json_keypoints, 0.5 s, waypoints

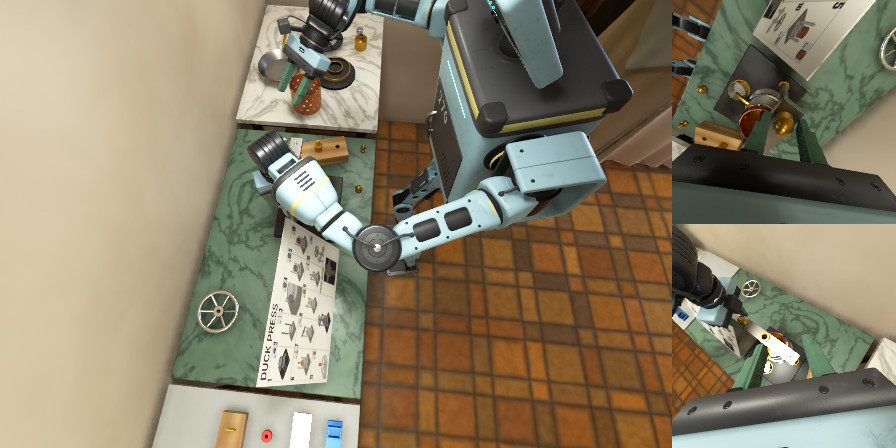R 498 -88 1203, 54 40 -74, 59 -81 -1, 50. L 542 117 1038, 0 0 -100, 97 25 0, 36. Base. Camera 427 522 1801, -3 -37 -93, -100 8 0
{"right": {"points": [434.1, -136.2, 1291.5, 477.9, -59.6, 1202.9, 519.1, -116.1, 1202.1]}, "left": {"points": [542.2, 117.8, 1158.3, 569.3, 124.4, 1038.4, 515.5, 110.4, 1038.3]}, "base": [0.0, 0.0, 0.000]}

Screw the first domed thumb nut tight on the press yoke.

{"right": {"points": [434.1, -136.2, 1291.4, 477.9, -59.6, 1202.9, 519.1, -116.1, 1202.1]}, "left": {"points": [541.9, 117.5, 1158.3, 565.1, 126.9, 1038.3, 519.2, 108.1, 1038.2]}, "base": [0.0, 0.1, 0.000]}
